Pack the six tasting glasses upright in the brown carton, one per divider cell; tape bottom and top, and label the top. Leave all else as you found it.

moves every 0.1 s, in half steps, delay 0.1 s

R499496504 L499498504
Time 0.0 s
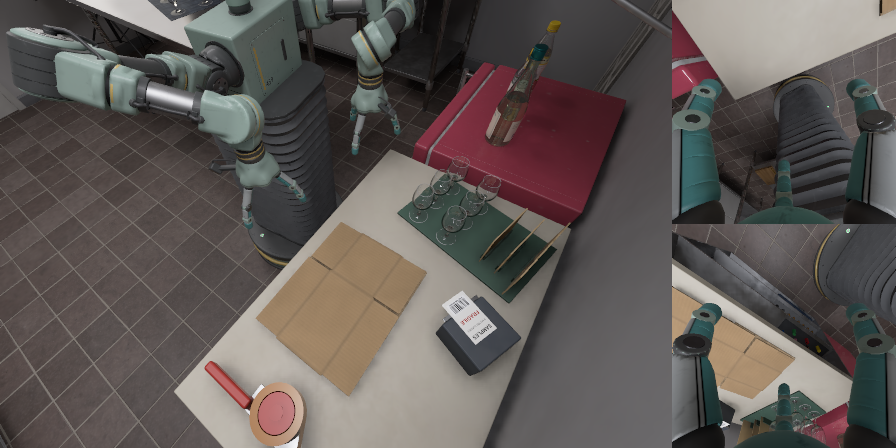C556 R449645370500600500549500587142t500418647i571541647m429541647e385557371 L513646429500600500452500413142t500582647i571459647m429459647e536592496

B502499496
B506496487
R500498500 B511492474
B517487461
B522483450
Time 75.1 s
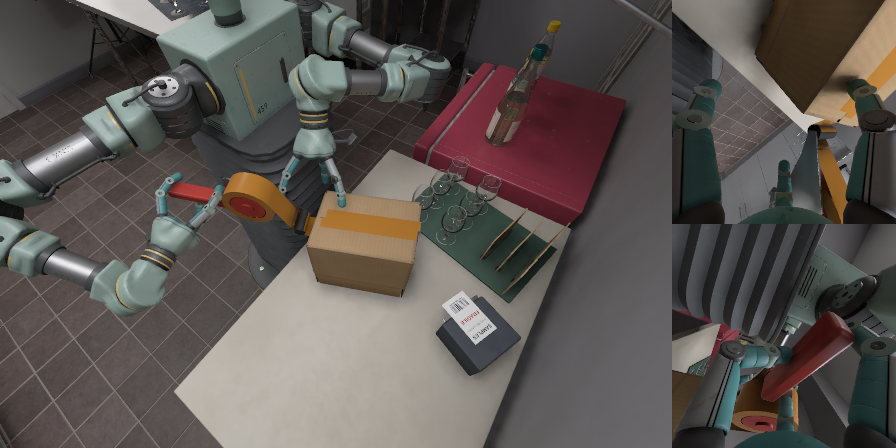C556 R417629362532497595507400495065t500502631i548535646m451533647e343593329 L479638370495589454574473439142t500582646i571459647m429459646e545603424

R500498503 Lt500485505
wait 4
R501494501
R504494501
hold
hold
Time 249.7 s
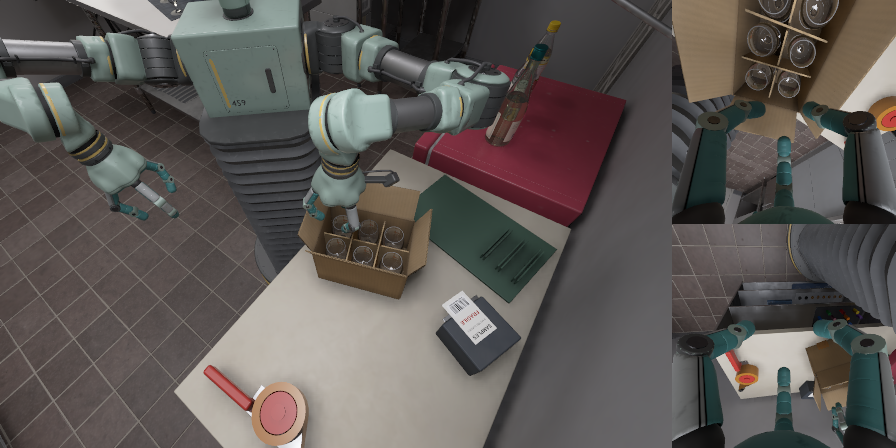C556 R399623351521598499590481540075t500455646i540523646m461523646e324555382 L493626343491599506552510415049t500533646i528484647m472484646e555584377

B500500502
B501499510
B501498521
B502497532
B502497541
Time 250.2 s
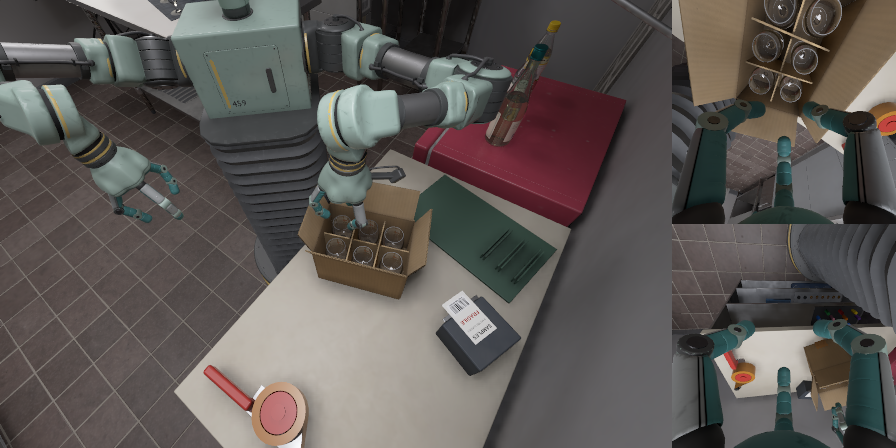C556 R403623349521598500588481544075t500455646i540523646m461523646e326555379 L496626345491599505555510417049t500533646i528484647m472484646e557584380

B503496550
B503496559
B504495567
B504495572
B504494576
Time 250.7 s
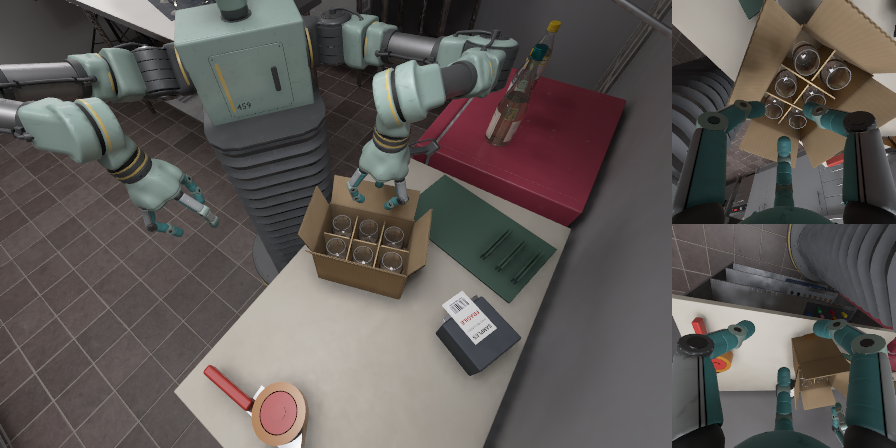C556 R423623342520598505577481561075t500455646i540523646m461523646e340555356 L516626358490599503572510431049t500533646i528484647m472484646e567584403

B505494579
B505494581
B505494580
B504494578
B504494575
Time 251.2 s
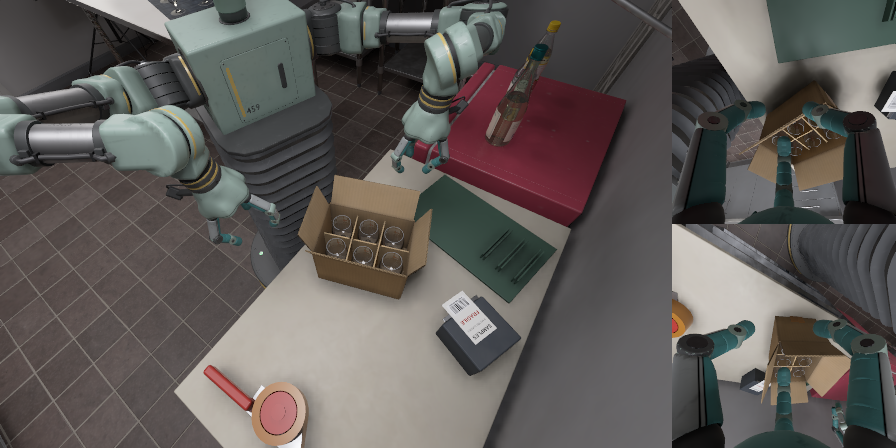C556 R453623339518598511555481581075t500455646i540523646m461523646e369555328 L537626381489599500589510455049t500533646i528484647m472484646e573584439

B504495571
B504495565
B503496557
B503496548
B502497539
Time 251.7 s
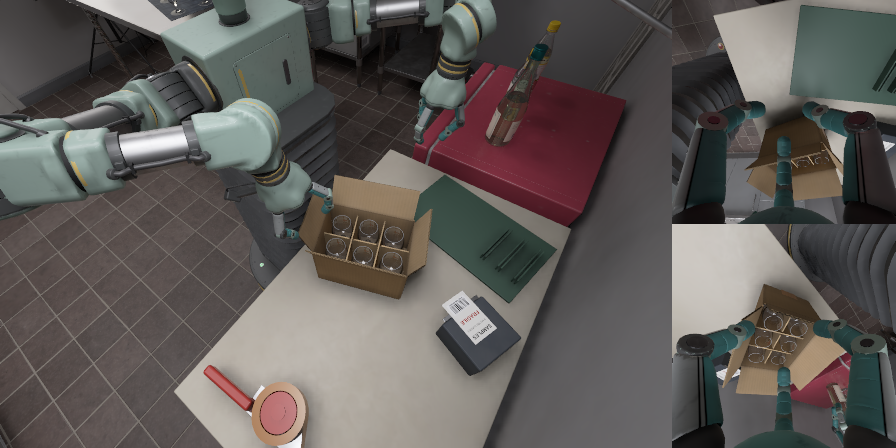C556 R477623343515598515534481592075t500455646i540523646m461523646e400555312 L548626404490599498597510477049t500533646i528484647m472484646e569584470

B502498529
B501499518
B500499508
hold
hold
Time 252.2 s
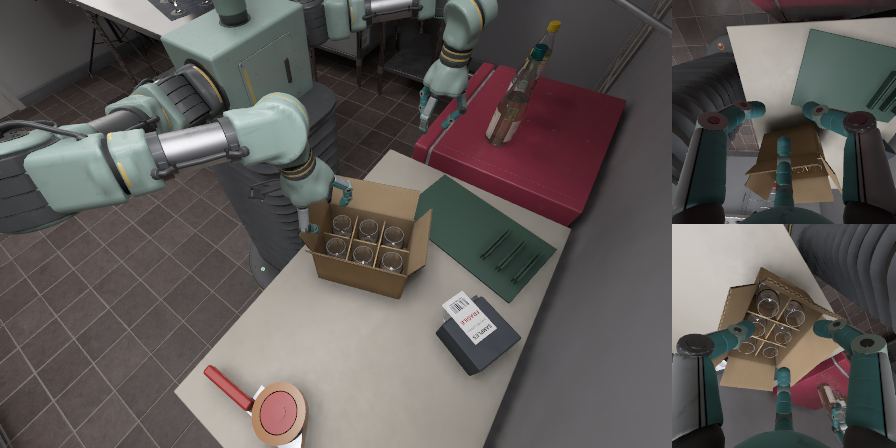C556 R485623346514598516527481594075t500455646i540523646m461523646e412555308 L551626412490599497598510485049t500533646i528484647m472484646e566584482

hold
hold
hold
hold
hold
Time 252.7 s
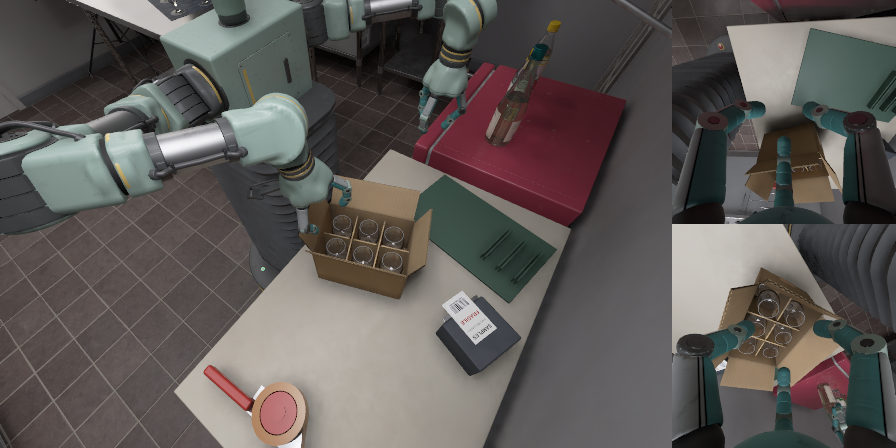C556 R484623346514598516527481594075t500455646i540523646m461523646e412555308 L551626412490599497598510485049t500533646i528484647m472484646e566584482

R474510481494502486500 L489498458497516503500t500504500i504498500m496497500
R452522464489502474500 L482500413496532507500t500513500i511493500m489493500
R446538459487502469500 L473502375495544509500t500517500i515491500m485491500
R454544467492502476500 L468502363495548509500i512493500
R474534481 L469502361492548509500
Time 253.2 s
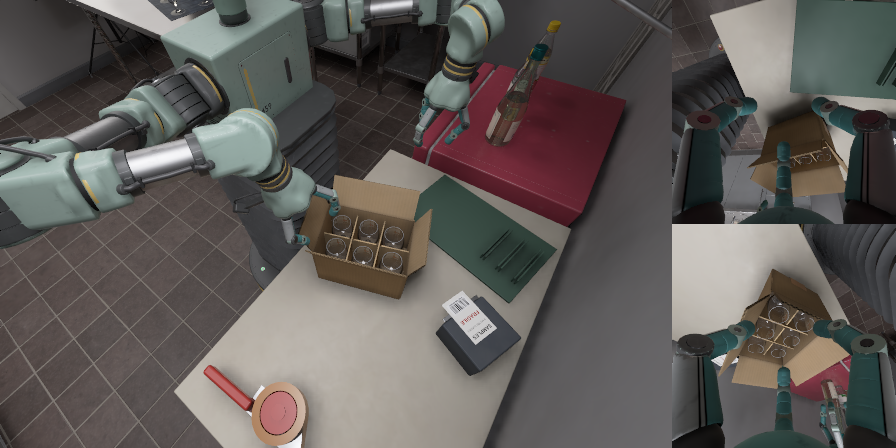C556 R478627340526596510526483595075t500455646i540523646m461523646e400561307 L548626398485599497594513468075t500546647i539477647m461477647e565584470

R490518493497500494500 L472504364493548510500
L475504367492548509500
R500498506499500499500 L475504372492548509500
L476512384492544509500
L477520401493536507500
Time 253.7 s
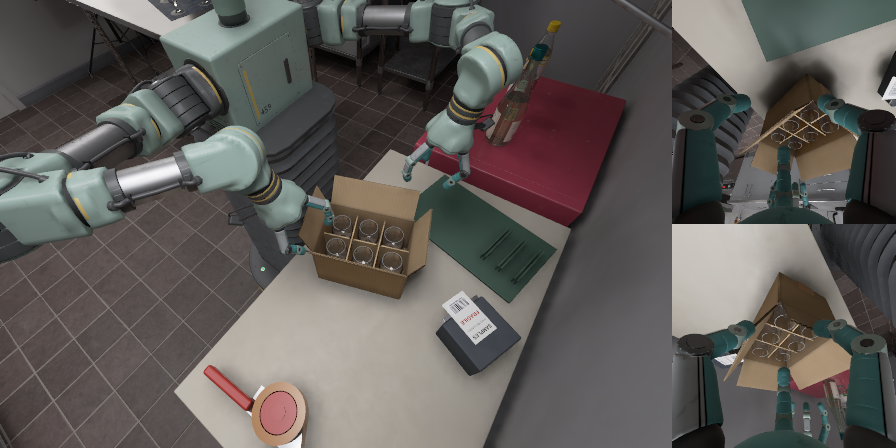C556 R477631339530595508525484595075t500455646i540523646m461523646e395565306 L542628369477597500576517437084t500550646i543475647m457475646e558581442

L484520437496524504500
hold
L498502496
L502498504
hold
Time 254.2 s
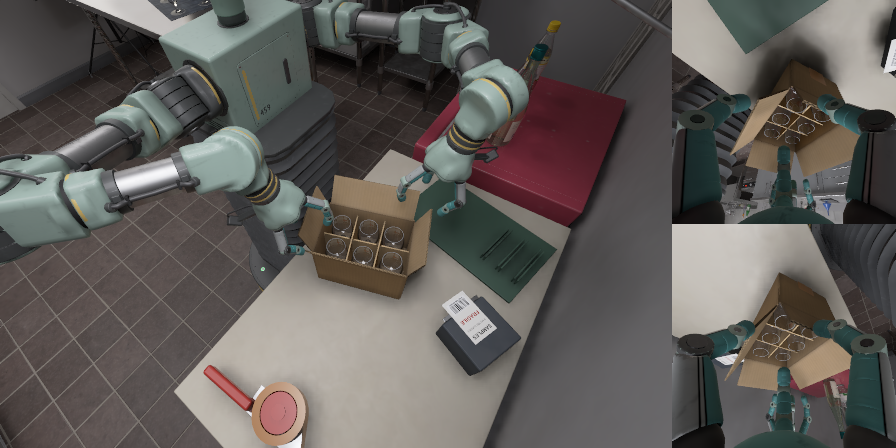C556 R476631338531595509525483595075t500455646i540523646m461523646e395565306 L539631358475597501566518427085t500550646i543475647m457475646e550581428

hold
R501534501 L495534506
R504564501500498500500 L490564508499498499500
R516558501500498503500e536518490 L481558512
R528524499e541494497 L472524513497498497500
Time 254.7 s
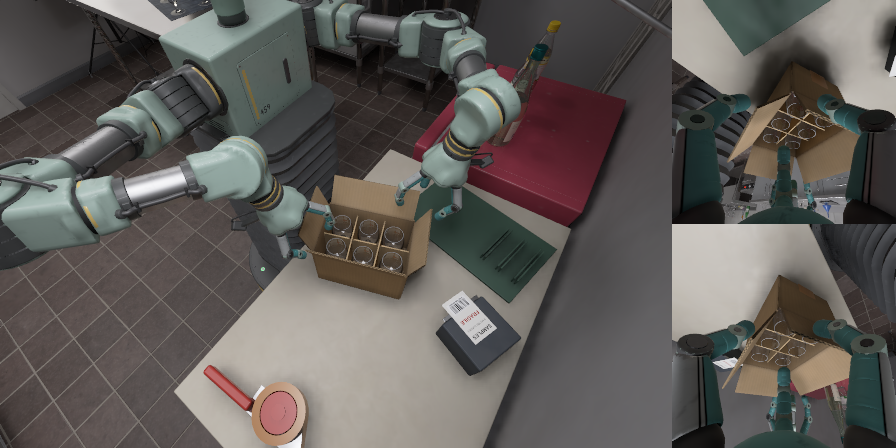C556 R477637338530595509525483595075t500455646i540523646m461523646e396568305 L539637359475597501566518427085t500550646i543475647m457475646e551585429

R538494494502500507500e552478502 L460492515497500492500
R542484492503500511500 L451482518496500486500e505502510
R548486492504500514500 L446486518495500482500
R552492490504500514500 L443496516495500482500
R556502489 L439504504t500498500
